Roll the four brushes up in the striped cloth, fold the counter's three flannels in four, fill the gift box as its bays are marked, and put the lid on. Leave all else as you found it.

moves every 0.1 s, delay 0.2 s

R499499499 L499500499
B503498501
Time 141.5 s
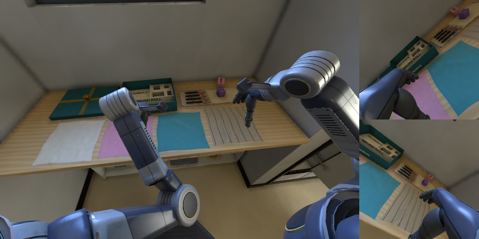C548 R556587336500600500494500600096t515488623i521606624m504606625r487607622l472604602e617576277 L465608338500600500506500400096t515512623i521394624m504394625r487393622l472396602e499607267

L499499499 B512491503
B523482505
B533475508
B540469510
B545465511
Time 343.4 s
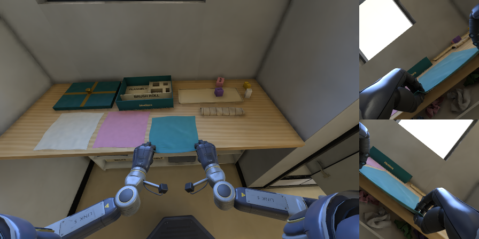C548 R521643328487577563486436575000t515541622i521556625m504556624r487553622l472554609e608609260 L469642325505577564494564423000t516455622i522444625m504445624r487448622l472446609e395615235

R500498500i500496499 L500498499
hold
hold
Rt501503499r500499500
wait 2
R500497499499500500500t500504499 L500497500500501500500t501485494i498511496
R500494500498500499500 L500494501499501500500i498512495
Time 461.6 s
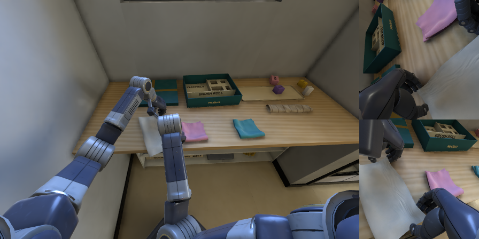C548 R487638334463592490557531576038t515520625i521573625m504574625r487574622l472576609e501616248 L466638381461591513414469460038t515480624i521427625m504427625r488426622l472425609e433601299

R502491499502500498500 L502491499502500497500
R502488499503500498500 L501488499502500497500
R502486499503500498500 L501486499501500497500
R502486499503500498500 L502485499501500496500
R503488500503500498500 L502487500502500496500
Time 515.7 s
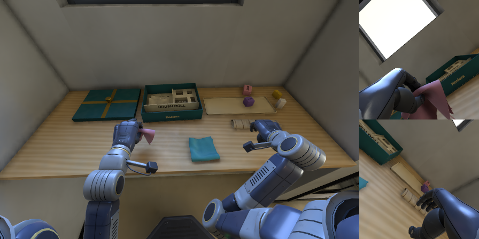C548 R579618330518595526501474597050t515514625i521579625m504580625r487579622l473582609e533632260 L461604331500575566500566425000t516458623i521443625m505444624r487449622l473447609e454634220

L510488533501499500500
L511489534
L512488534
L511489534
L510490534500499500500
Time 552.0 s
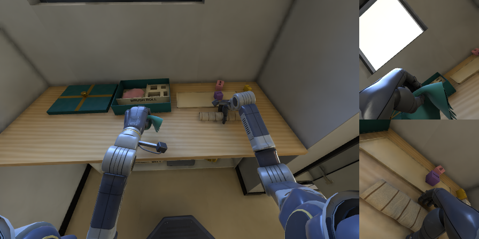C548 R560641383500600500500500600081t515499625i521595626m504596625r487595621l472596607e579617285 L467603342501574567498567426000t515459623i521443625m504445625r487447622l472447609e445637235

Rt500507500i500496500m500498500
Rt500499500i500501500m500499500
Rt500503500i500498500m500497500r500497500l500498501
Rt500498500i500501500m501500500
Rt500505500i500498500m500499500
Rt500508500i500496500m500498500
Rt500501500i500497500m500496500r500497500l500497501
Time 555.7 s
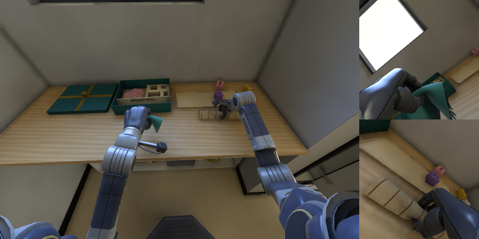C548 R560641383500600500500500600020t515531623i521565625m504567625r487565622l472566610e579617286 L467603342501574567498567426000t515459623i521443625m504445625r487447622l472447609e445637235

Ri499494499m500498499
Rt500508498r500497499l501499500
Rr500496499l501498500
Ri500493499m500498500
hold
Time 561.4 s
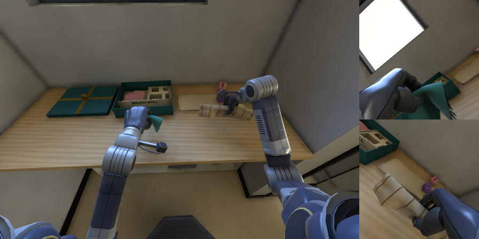C548 R556613363500600500494500600010t516536623i521560625m504561624r488557622l472560610e583615286 L467603342501574567498567426000t515459623i521443625m504445625r487447622l472447609e444637235

B508504500
B507504500
B507504500
B506503500
B505502500
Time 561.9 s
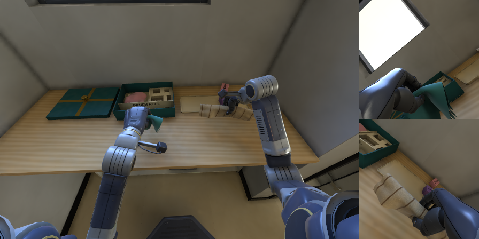C548 R556613363500600500494500600010t516536623i521560625m504561624r488557622l472560610e583615286 L467603342501574567498567426000t515459623i521443625m504445625r487447622l472447609e445637235

B504502500
hold
hold
B501500500
B502501500
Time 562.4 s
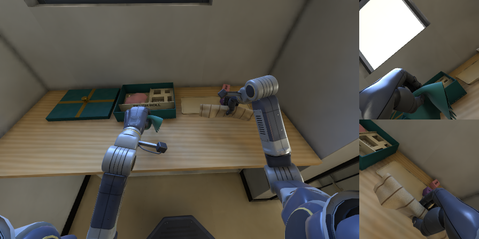C548 R556613363500600500494500600010t516536623i521560625m504561624r488557622l472560610e584614286 L467603342501574567498567426000t515459623i521443625m504445625r487447622l472447609e445636235

B503502500
B504502500
B506503501
B507504501
B507504500
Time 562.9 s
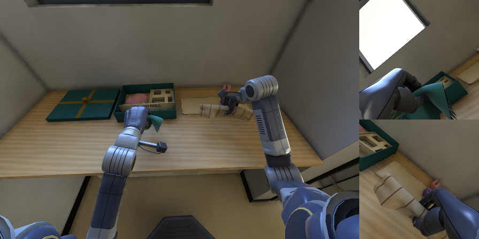C548 R556613363500600500494500600010t516536623i521560625m504561624r488557622l472560610e584615286 L467603342501574567498567426000t515459623i521443625m504445625r487447622l472447609e445637235

B508504499
B508504500
B509504500
B509504500
B509505500
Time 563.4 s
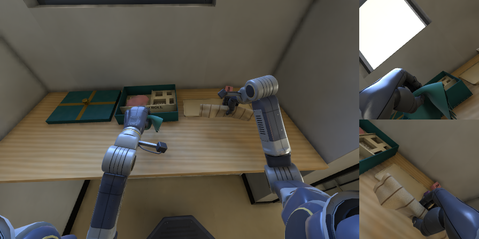C548 R556613363500600500494500600010t516536623i521560625m504561624r488557622l472560610e583615286 L467603342501574567498567426000t515459623i521443625m504445625r487447622l472447609e445637236

B508505500
B508504500
B507503500
R500499499 B506503500
B505503500
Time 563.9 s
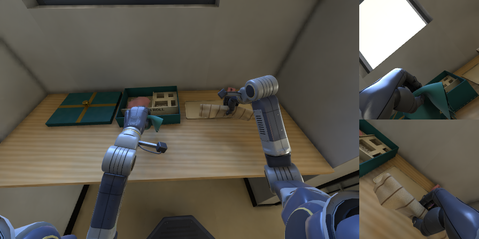C548 R556613363500600500494500600010t516536623i521560625m504561624r488557622l472560610e584615286 L467603342501574567498567426000t515459623i521443625m504445625r487447622l472447609e445637235

B504502500
hold
B501501500
hold
B502501500
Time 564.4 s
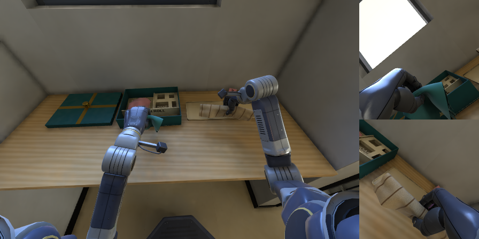C548 R556613363500600500494500600010t516536623i521560625m504561624r488557622l472560610e583614286 L467603342501574567498567426000t515459623i521443625m504445625r487447622l472447609e445637235

B504502501
B506503500
B507503500
B508504500
B508504500
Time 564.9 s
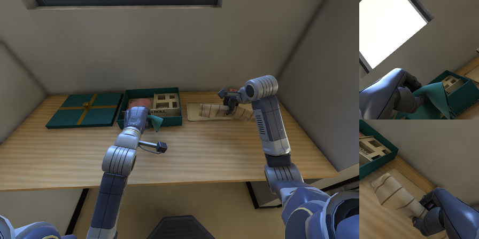C548 R556613363500600500494500600010t516536623i521560625m504561624r488557622l472560610e584614286 L467603342501574567498567426000t515459623i521443625m504445625r487447622l472447609e445637235

B508504500
B508504500
B508504500
B507504500
B505503500
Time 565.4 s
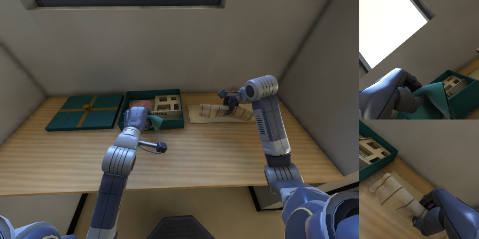C548 R556613363500600500494500600010t516536623i521560625m504561624r488557622l472560610e583614286 L467603342501574567498567426000t515459623i521443625m504445625r487447622l472447609e445637235

B503502500
hold
hold
hold
hold
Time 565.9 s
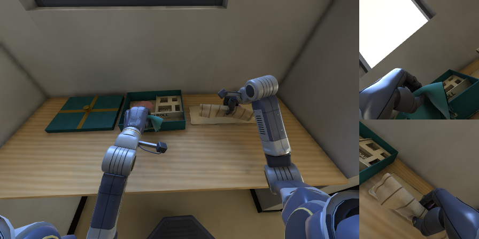C548 R556613363500600500494500600010t516536623i521560625m504561624r488557622l472560610e584614286 L467603342501574567498567426000t515459623i521443625m504445625r487447622l472447609e445636235

hold
hold
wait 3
L495494500500501500500
L491487501500502500500
L486482503500503500500
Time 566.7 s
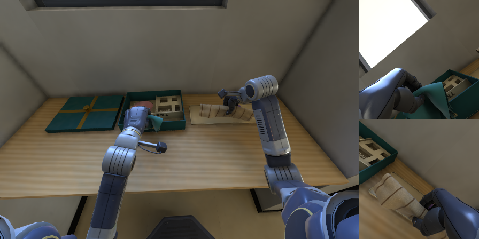C548 R556613363500600500494500600010t516536623i521560625m504561624r488557622l472560610e583614286 L467603342501574567498567426000t515459623i521443625m504445625r487447622l472447609e444637236

L483480507500503500500
L482483516500502499500
L482489525
L484494530500501500500
L486497532
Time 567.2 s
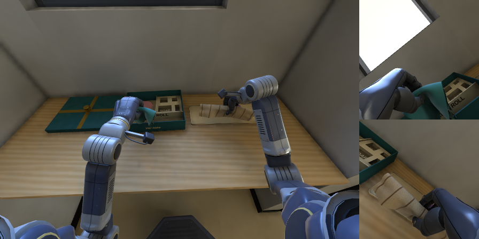C548 R556613363500600500494500600010t516536623i521560625m504561624r488557622l472560610e584614286 L459594346504574567495567426000t515459623i521443625m504445625r487447622l472447609e440635248

L486498532
L486498532
L487498532
L487498532
L488499533
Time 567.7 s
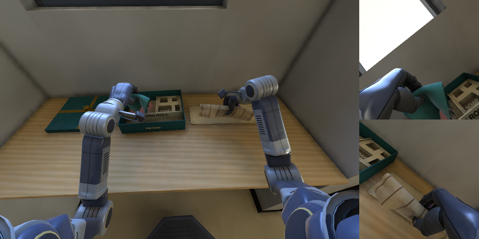C548 R556613363500600500494500600010t516536623i521560625m504561624r488557622l472560610e584614286 L451592366505575566494566425000t515459623i521443625m504445625r487447622l472447609e432629264

L489501533
L491503532
L493505532
L495507533e494487517
L496508533
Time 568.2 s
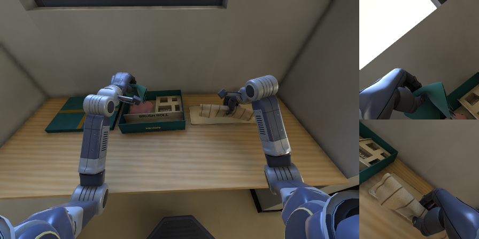C548 R556613363500600500494500600010t516536623i521560625m504561624r488557622l472560610e584615286 L445593385505575566494566425000t515459623i521443625m504445625r487447622l472447609e428623275

L497509533
L498510532
L498511527
L498513521
L499515514
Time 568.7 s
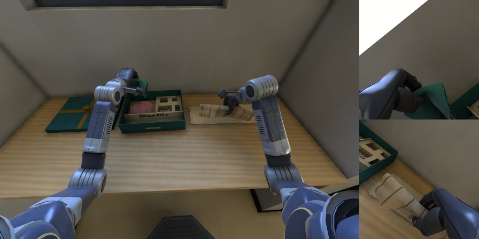C548 R556613363500600500494500600010t516536623i521560625m504561624r488557622l472560610e584615286 L442599404505575566495566425000t515459623i521443625m504445625r487447622l472447609e427615284

L499515508
L500514505
L500511503
L500506501
hold
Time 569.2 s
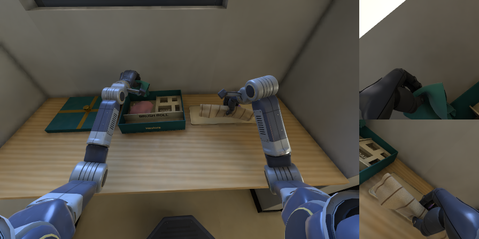C548 R556613363500600500494500600010t516536623i521560625m504561624r488557622l472560610e584615286 L442607411505575567495567426000t515459623i521443625m504445625r487447622l472447609e427615285

hold
hold
hold
hold
hold
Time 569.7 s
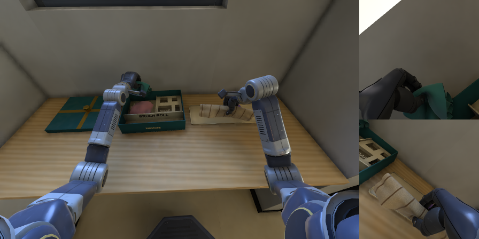C548 R556613363500600500494500600010t516536623i521560625m504561624r488557622l472560610e584615286 L442608412505574567495567426000t515459623i521443625m504445625r487447622l472447609e427615285

L500498498
hold
L500499499
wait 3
L500503499
L500508498
L500511497
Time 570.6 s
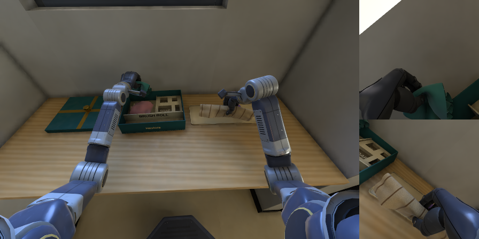C548 R556613363500600500494500600010t516536623i521560625m504561624r488557622l472560610e584615286 L442608412505574567495567426000t515459623i521443625m504445625r487447622l472447609e427615285

L500510495
L500510493
L500509491
L501507490499500500500
L501507489
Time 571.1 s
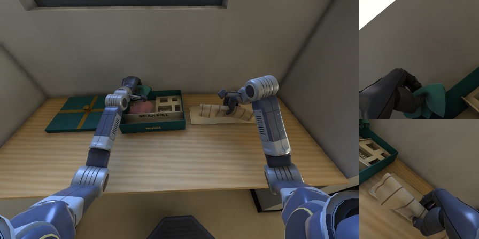C548 R556613363500600500494500600010t516536623i521560625m504561624r488557622l472560610e584615286 L442614409505574567495567426000t515459623i521443625m504445625r487447622l472447609e428618282

L500507489499500500500
L500507490499500500500
L500507490498500500500
L501507489497500500500
L501506489
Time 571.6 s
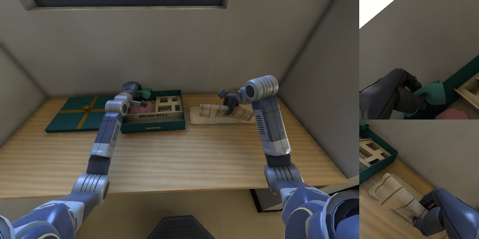C548 R556613363500600500494500600010t516536623i521560625m504561624r488557622l472560610e584615286 L442619404505576565495565424000t515459623i521443625m504445625r487447622l472447609e429622277

L501507489498500500500
L501507490497500501500
L501507490497500501500
L501505489497500500500
L501505488496500500500
